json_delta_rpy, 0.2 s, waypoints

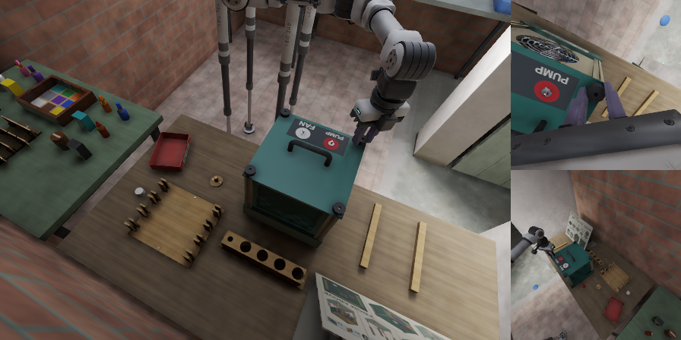R 547 532 253, 0 0 -100, -63 78 0, 27. Base. Camera 1061 455 748, -50 -22 -84, -44 90 3

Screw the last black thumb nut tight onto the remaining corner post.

{"arm": {"position": {"x": 0.2, "y": -0.2, "z": -0.9}, "grip": 0.34}}
